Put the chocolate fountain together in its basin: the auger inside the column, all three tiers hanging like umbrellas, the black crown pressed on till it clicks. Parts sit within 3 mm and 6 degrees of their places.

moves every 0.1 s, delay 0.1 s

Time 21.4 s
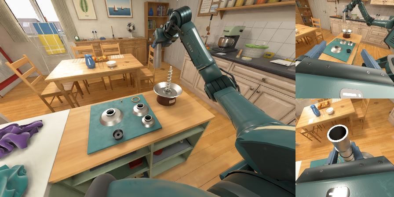C538 R516525408470555578594501535040e568550327 L387539275571517569567518428110e380582193 E478538

R548484503500506499500e517493496
R541493503500506500500
R530499502500504500500
R515501501500502500500
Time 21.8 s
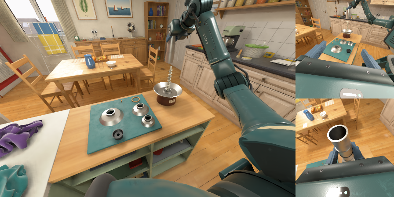C538 R534519409477555580596501527040e575546326 L387538275571517569567518428110e380582193 E478538

R505500500
hold
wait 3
R499499499
hold
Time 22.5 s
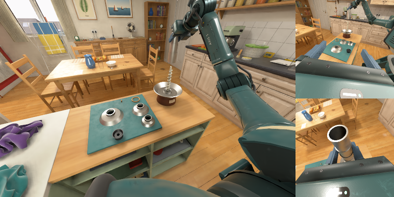C538 R537520410478555580597501526040e578547325 L387538275571517569567518428110e380582193 E478538

hold
R499500500
hold
hold
R501505499
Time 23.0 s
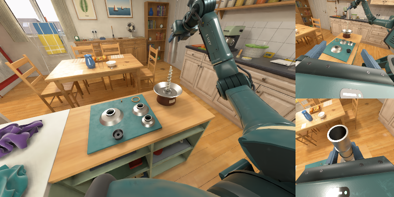C538 R536520409478555580596501526040e578547325 L387538275571517569567518428110e380582193 E478538

R501512499
R502517500
R501519500
R501523499
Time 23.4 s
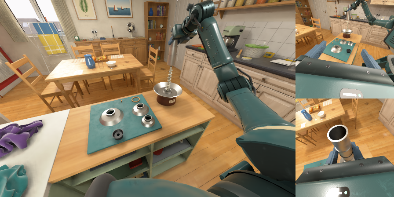C538 R537525409478555580597501526040e580551323 L387538275571517569567518428110e380582193 E478538

R500526499
R500530500
R500533500
R500536499
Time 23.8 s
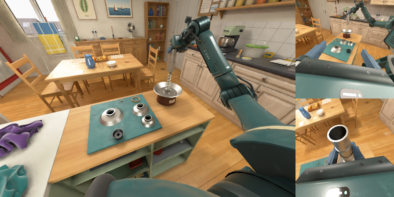C538 R537536409478555580597501526040e583557321 L387538275571517569567518428110e380582193 E478538

R500539499500500499500
R500540499
R500539499
R501539500
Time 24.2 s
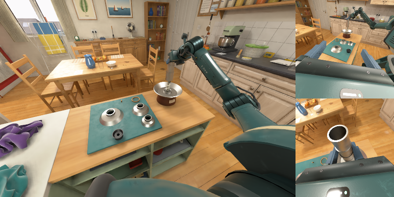C538 R537552409478555580596500526040e588565316 L387538275571517569567518428110e380582193 E478538

R500538499e505519488
R500530499
R500521499
R500514500
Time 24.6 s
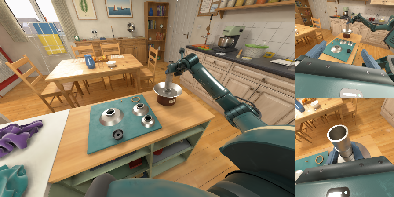C538 R537568409478555580596501526040e590572311 L387538275571517569567518428110e380582193 E478538

R500511500
R500510500
R500509499
R500509499
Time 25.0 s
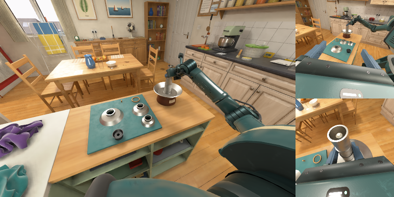C538 R537574409478555580596501526040e591574310 L387538275571517569567518428110e380582193 E478538

R500509499
hold
R500502500
hold
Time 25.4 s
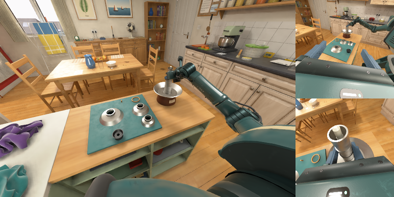C538 R537577409478555580597501526040e591575309 L387538275571517569567518428110e380582193 E478538

hold
R500500500500500500526
hold
hold
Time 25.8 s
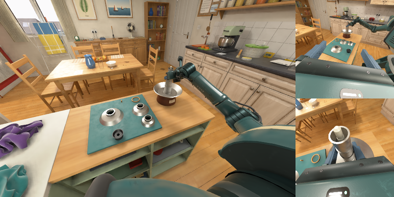C538 R537577409478555580597501526050e591575309 L387538275571517569567518428110e380582193 E478538

hold
hold
hold
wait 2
R502497490
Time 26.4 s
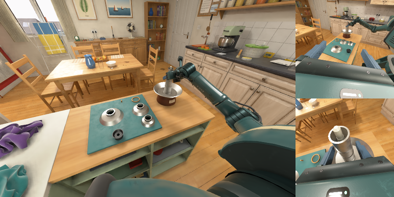C538 R537577409478555580597501526066e591575309 L387538275571517569567518428110e380582193 E478538

R504494478
R499493466501498500500
R488497459500495500504
R473505461500492500500
